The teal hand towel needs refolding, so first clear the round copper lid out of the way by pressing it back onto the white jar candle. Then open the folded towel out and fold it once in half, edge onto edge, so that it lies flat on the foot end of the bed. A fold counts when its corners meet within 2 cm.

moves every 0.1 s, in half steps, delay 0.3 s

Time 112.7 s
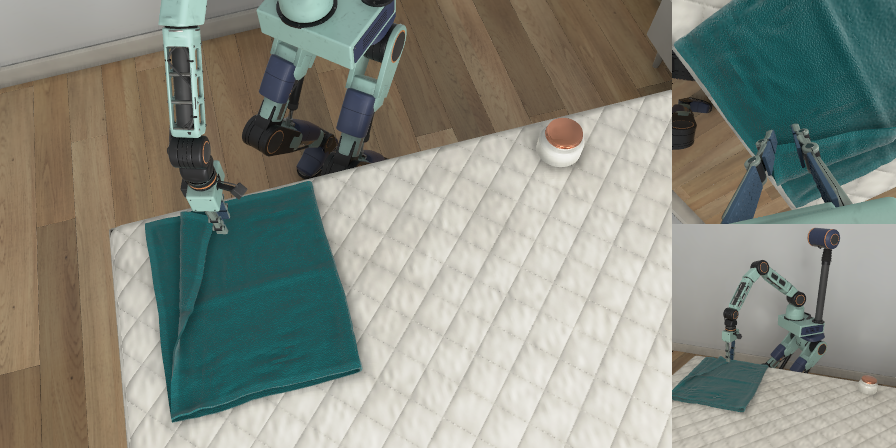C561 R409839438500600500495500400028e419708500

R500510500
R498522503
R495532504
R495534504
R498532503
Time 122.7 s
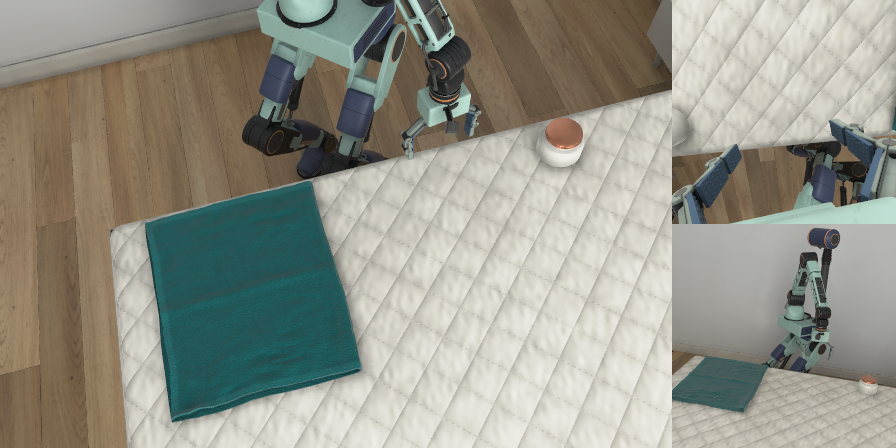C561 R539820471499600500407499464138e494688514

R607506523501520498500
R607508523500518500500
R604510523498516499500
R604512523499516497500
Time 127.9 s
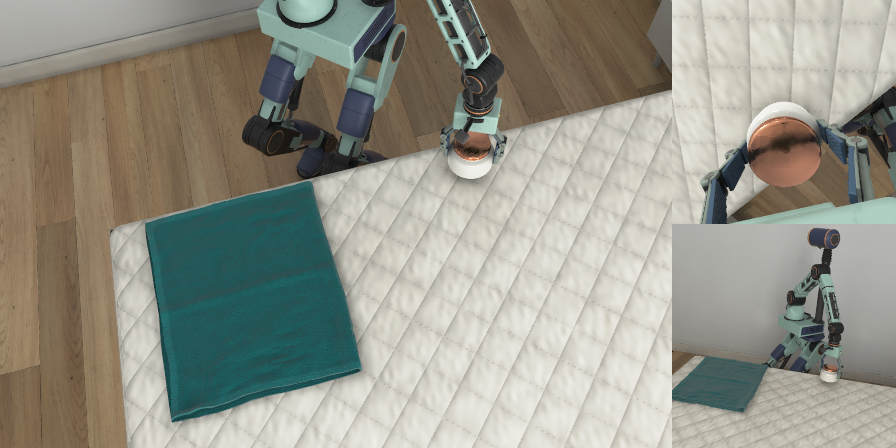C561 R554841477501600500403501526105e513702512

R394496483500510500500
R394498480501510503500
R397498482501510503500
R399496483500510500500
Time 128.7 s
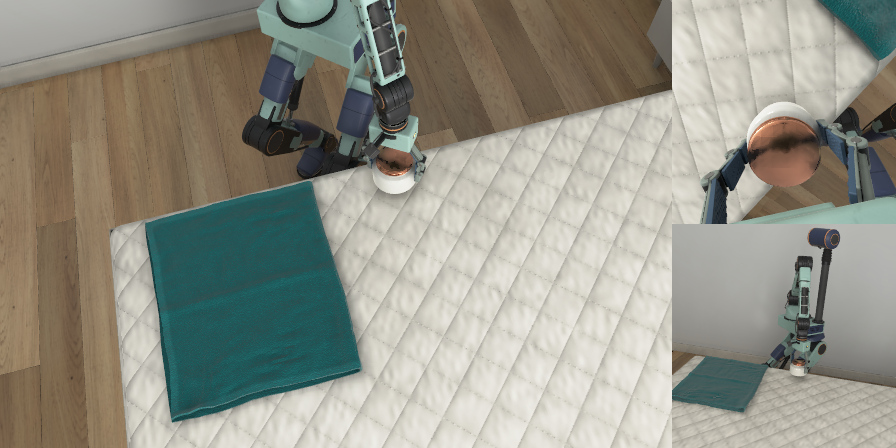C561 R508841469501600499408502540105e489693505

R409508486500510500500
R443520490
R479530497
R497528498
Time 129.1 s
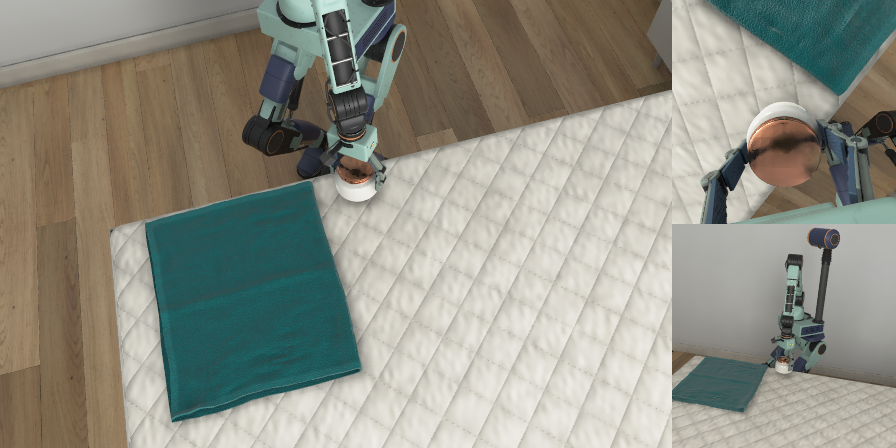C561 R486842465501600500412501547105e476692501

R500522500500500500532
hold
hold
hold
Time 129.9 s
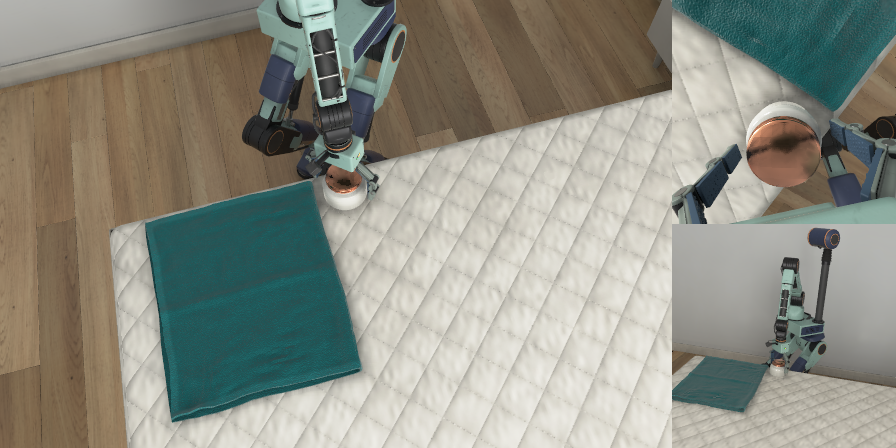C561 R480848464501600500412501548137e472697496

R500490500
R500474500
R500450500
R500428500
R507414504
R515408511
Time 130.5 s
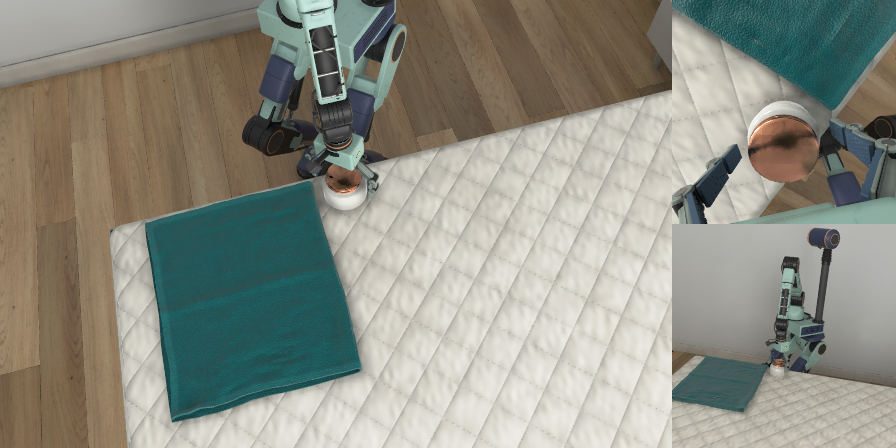C561 R480846464501600500412501548137e472695497

R531412522500500500500
R544418532
R551426539
R555430541
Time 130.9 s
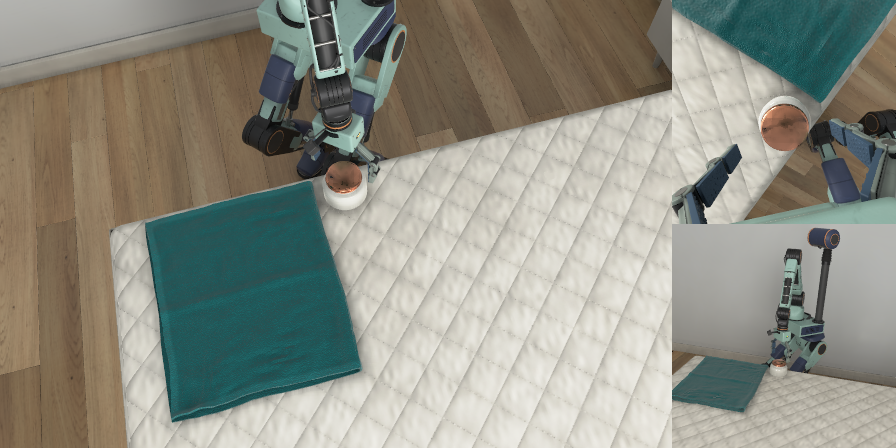C561 R482828465501600500412501548137e470684511

R552436537
R545444533
R533460523
R522476515
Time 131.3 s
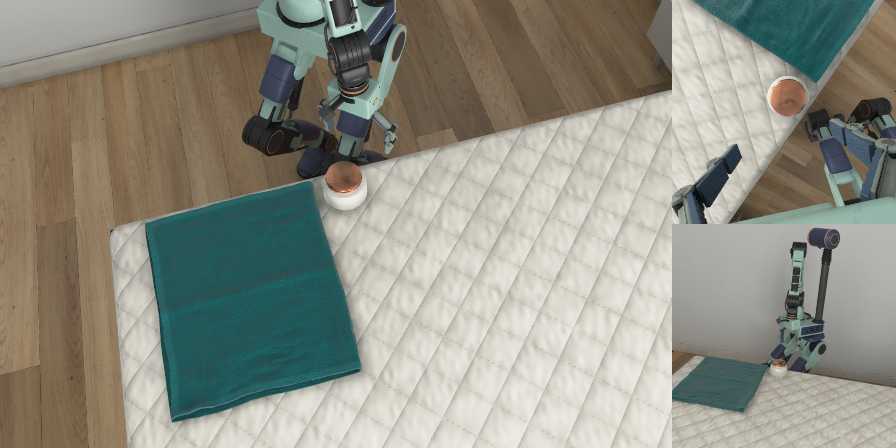C561 R492811473501600499412501548137e472675529

R509490505
hold
hold
R500502500
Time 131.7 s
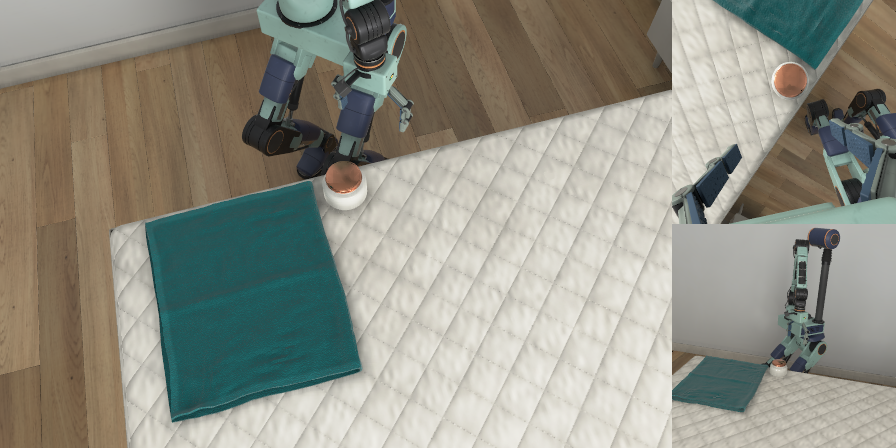C561 R500801478500600499412501548137e471672538

hold
hold
hold
hold
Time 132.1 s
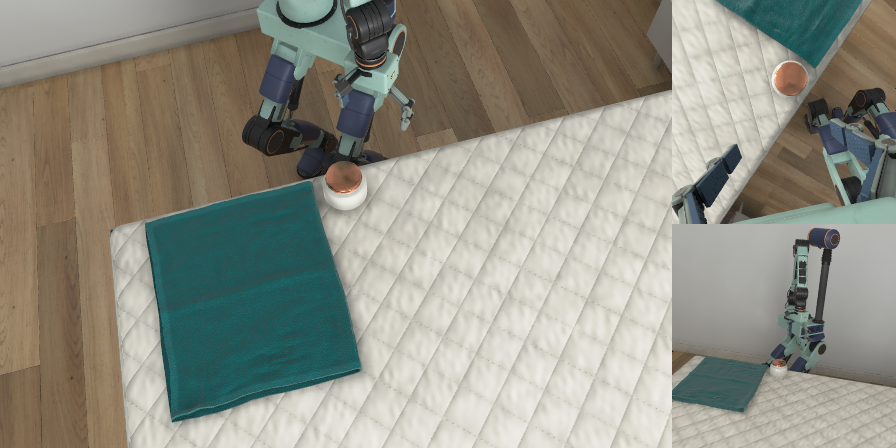C561 R500801479501600499412501548137e471672538

hold
hold
hold
hold
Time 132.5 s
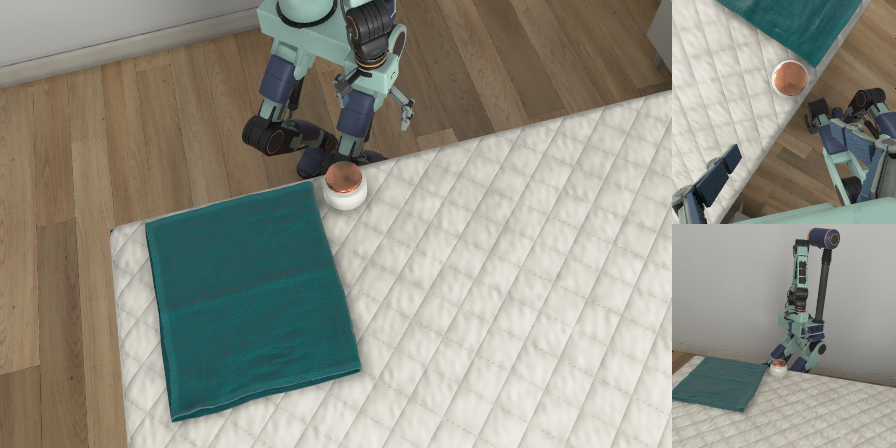C561 R500801479501600499412501548137e471672538

hold
hold
hold
hold
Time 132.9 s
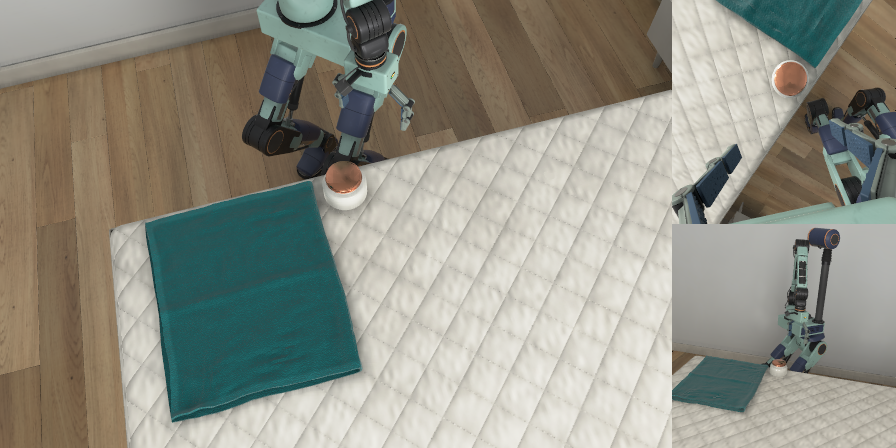C561 R500801479501600499412501548137e471672538

done
